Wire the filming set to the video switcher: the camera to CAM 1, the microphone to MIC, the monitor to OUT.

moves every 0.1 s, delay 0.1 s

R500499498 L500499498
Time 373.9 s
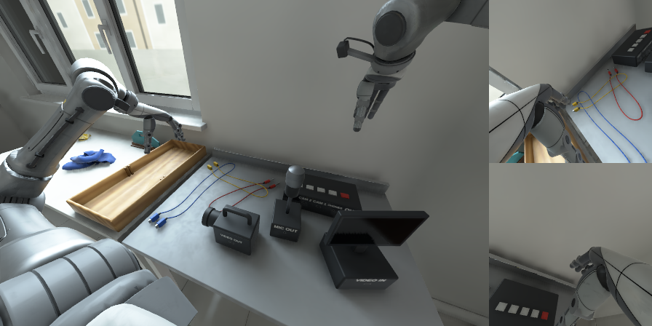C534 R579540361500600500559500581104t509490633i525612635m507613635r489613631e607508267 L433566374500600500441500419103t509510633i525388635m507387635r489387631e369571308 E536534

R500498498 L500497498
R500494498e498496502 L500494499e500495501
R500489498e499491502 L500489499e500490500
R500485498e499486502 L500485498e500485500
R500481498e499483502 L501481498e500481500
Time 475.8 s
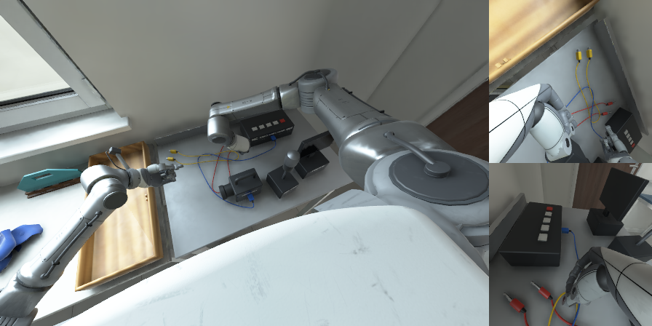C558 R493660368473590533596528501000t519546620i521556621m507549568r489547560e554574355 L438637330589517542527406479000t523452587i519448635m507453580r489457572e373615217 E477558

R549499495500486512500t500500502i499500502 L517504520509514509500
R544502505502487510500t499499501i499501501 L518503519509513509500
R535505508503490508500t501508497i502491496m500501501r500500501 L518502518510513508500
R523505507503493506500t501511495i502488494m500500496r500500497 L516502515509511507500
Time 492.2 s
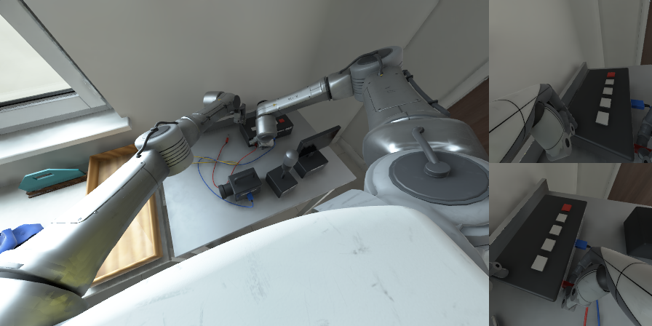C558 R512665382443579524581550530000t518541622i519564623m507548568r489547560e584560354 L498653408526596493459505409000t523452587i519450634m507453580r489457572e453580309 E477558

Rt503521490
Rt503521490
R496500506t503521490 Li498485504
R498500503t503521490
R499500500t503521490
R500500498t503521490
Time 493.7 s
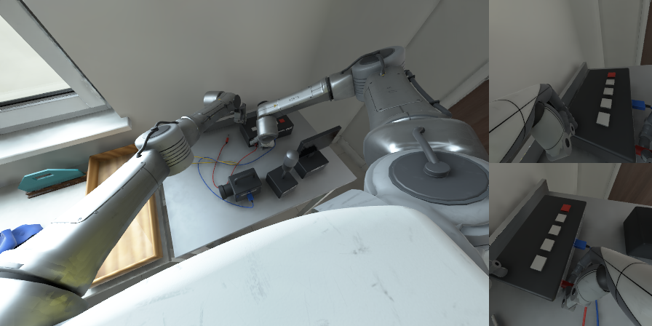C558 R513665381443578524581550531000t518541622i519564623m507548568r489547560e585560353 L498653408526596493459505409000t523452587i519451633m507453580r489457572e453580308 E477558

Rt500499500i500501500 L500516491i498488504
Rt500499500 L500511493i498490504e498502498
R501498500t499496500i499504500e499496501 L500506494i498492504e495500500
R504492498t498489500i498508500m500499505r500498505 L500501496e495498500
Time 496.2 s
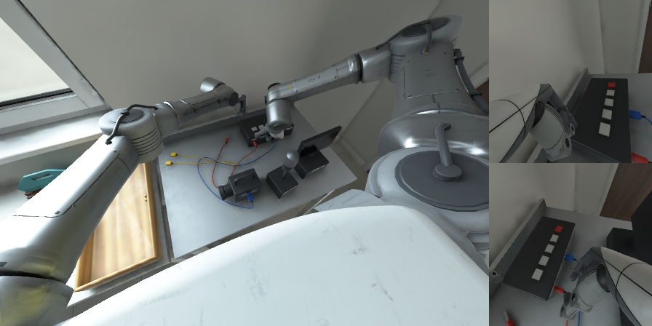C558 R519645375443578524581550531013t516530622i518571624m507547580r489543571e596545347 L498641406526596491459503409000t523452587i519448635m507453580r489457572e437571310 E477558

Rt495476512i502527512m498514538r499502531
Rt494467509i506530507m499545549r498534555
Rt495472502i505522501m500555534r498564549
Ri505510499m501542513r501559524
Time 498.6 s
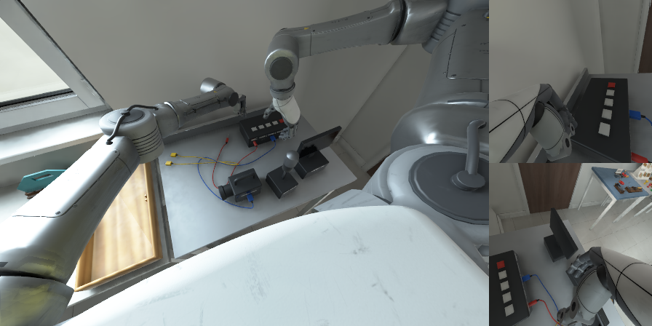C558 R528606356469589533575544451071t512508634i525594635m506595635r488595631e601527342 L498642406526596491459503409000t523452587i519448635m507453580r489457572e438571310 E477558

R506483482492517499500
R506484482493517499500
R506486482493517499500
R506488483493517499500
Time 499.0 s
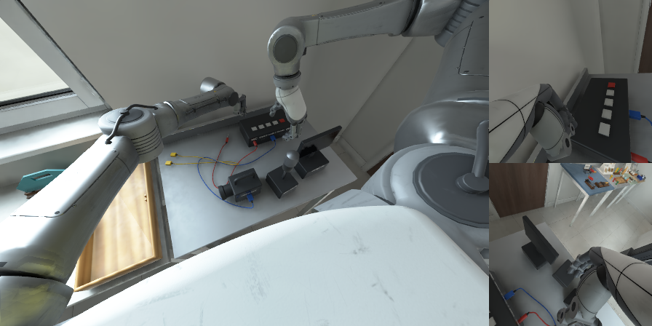C558 R531598350478593530561537430071t512508634i525594635m506595635r488595631e603523339 L498641406526596491459503409000t523452587i519448635m507453580r489457572e437571310 E477558

R506491483492517499500
R506493483492517499500
R506496484493517500500
R506498484493517499500
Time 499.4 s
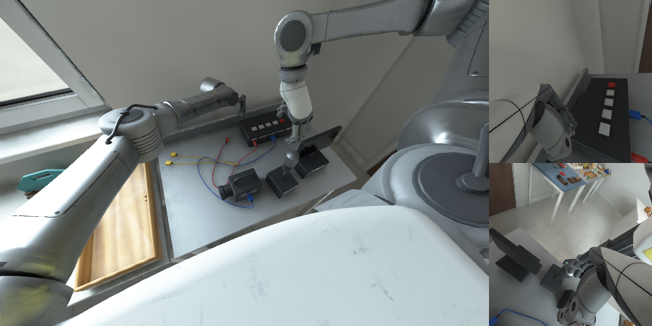C558 R534595343487596525542528414071t512508634i525594635m506595635r488595631e607523337 L498641406526596491459503409000t523452587i519448635m507453580r489457572e437571310 E477558

R506500485493517499500
R505502485493517499500
R505504486493517499500
R505506486493517499500
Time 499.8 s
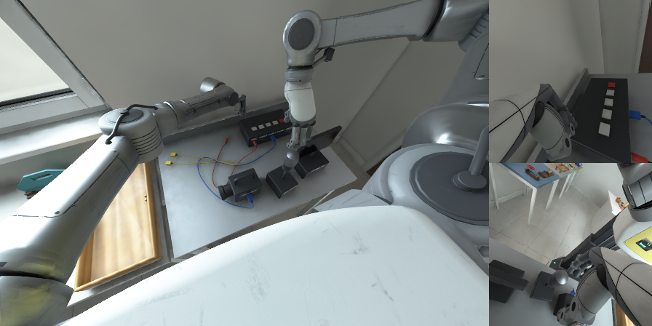C558 R537595337493598518520519404071t512508634i525594635m506595635r488595631e611524333 L498641406526596491459503409000t523452587i519448635m507453580r489457572e437571310 E477558

R505508488493515500500
R504508489494514500500
R503508490495512500500
R503508491495511499500
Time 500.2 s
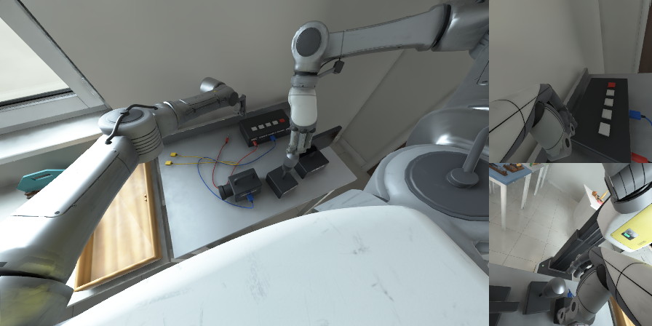C558 R539598332497600509498509400071t512508634i525594635m506595635r488595631e615526330 L498641406526596491459503409000t523452587i519448635m507453580r489457572e437571310 E477558

R503508492496509499500
R502508493497508500500
R501507494497507500500
R501506495498506500500
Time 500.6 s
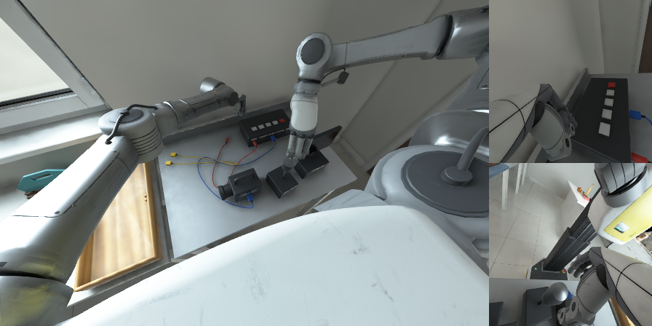C558 R541602329499600504484504401071t512508634i525594635m506595635r488595631e618527328 L498641406526596491459503409000t523452587i519448635m507453580r489457572e437571310 E477558

R501505496498505500500
R501504495498504500500e501499499
R500502496499503500500
R500500498
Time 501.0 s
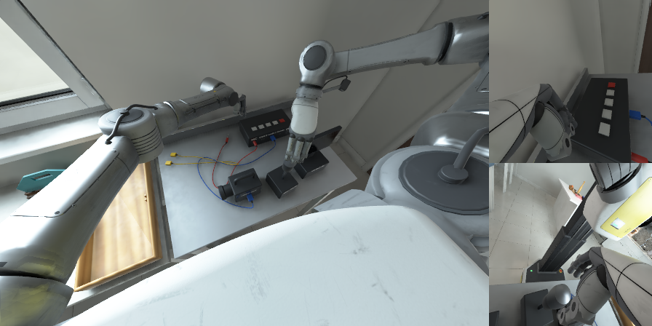C558 R541605327500600500476500403071t512508634i525594635m506595635r488595631e619528327 L498641406526596491459503409000t523452587i519448635m507453580r489457572e437571310 E477558

hold
hold
R499508499
R499517499
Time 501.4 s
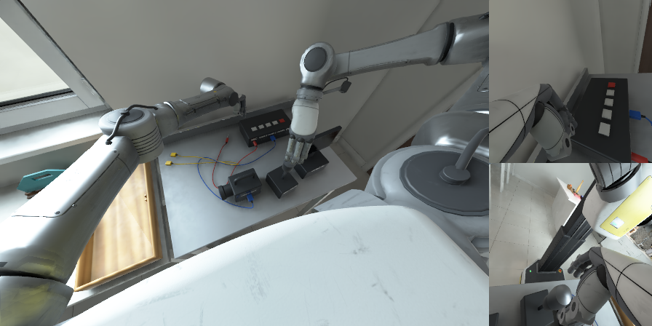C558 R542605327500600500475500403071t512508634i525594635m506595635r488595631e619527326 L498642406526596491459503409000t523452587i519448635m507453580r489457572e437571310 E477558

R499521499
R499520499
R499519499
R499518498
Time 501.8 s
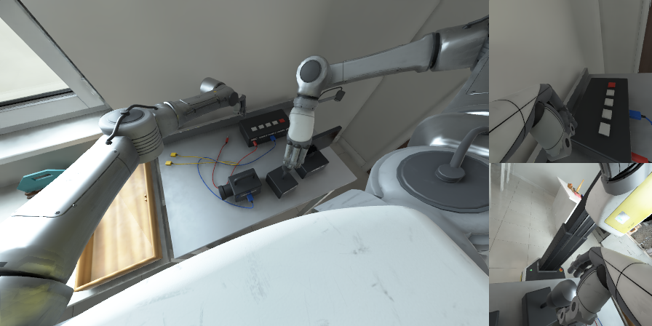C558 R541613328500600500475500403071t512508634i525594635m506595635r488595631e618531329 L498642406526596491459503409000t523452587i519448635m507453580r489457572e437571310 E477558

R499516498
R500515498
R500509499
hold
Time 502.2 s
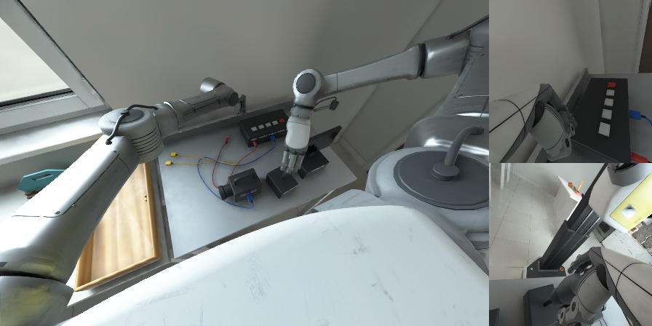C558 R541621327500600500475500403071t512508634i525594635m506595635r488595631e616534331 L498642406526596491459503409000t523452587i519448635m507453580r489457572e437571310 E477558

hold
Rt500503500i500498500m500498500r500498500
Rt501506500i500495500m500495500r500495500
Ri500495500r500495500
Rt501505500i500495500m500495500r500495500
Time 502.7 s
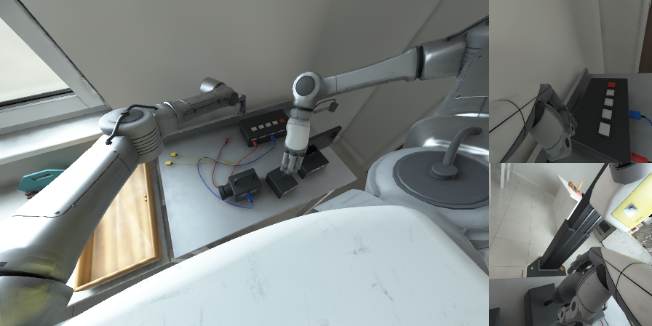C558 R541622328499600500475500403068t512509634i525593635m506593635r489594631e616535331 L498641406526596491459503409000t523452587i519448635m507453580r489457572e437571310 E477558

Rt501504500i500495500m500495500r500495500
Rt501504500i500495500m500495500r500495500
R499499498t501504500i500495500m500495500r500495500
Rt501504500i500495500m500495500r500495500
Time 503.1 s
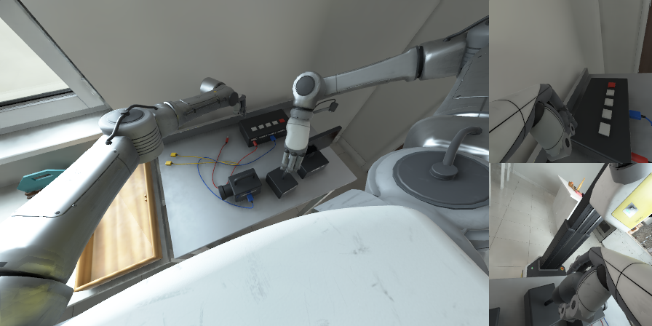C558 R541622328499600500475500403053t513516634i525585635m506586635r489586631e616535331 L498642406526596491459503409000t523452587i519448635m507453580r489457572e437571310 E477558

Ri500495500m500495500r500495500
Rt500503500i500495500m500495500r500495500
Rt500503501i500495500m500501500r500495500
Rt501503501i500495500m500501500r500495500
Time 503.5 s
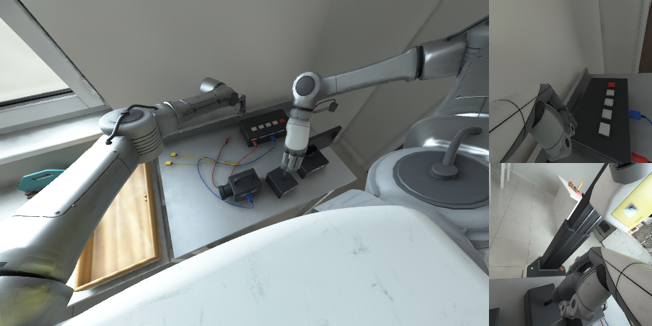C558 R541622327499600500475500403044t514520634i525579635m506581635r489580631e616535331 L498642406526596491459503409000t523452587i519448635m507453580r489457572e437571310 E477558

Rt500505499i500497499m500497499r500496500
Rt501517496i499491498m500493499
Rt502528492i498484496m500490498
Rt503531491i498482495m500490497
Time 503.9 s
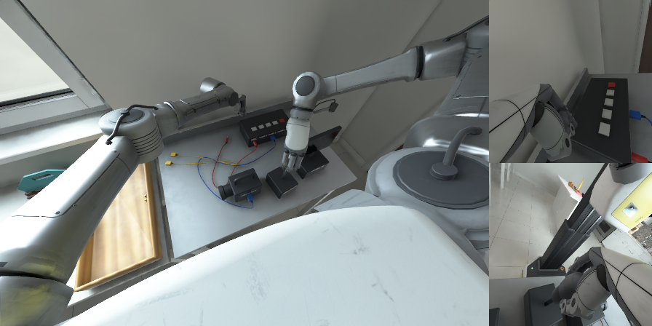C558 R541622328499600500475500403040t514523634i525577635m506581635r489574631e616535331 L498642406526596491459503409000t523452587i519448635m507453580r489457572e437571310 E477558

Rt503531491i498480495m500488497r500499500
Rt503531491m500487497r500498500
Rt502528492i498483495m500488497
Rt501522495i498487497m500491498
Rt501522495
R499498499t501522494
R499495500t501523494
R498492502t501522495
R495490505t502526493i498484496m500490497
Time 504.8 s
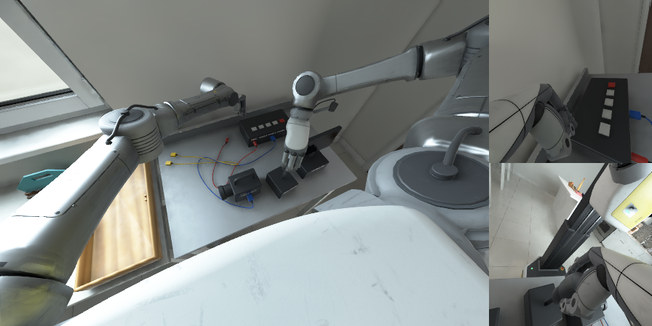C558 R541621328500600500475500403040t514523634i525577636m506581636r489573631e616535331 L498642406526596491459503409000t523452587i519448635m507453580r489457572e437571310 E477558

R492489508t502529492i498482495m500489497
R489490512t503532490i498481494m500488496r500496499
R487488515500501500500t502532490
R486490518t502532490m500487496r500496499
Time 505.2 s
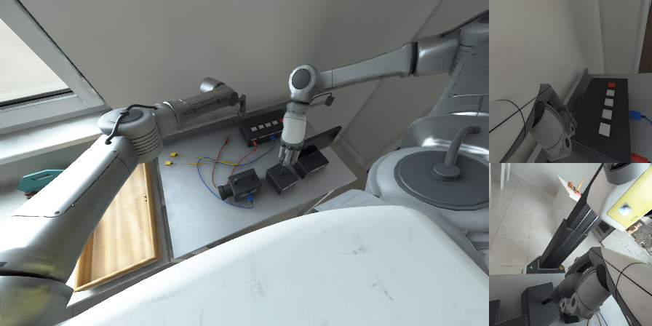C558 R538619332500600500475500403039t514523634i526576635m507581636r489572631e614535333 L498641406526596491459503409000t523452587i519448635m507453580r489457572e437571310 E477558

R485493519t502532490
R485496519t503532490e481503515
R486496519t503532490e482503514
R487495518501501500500t503532490e483504512
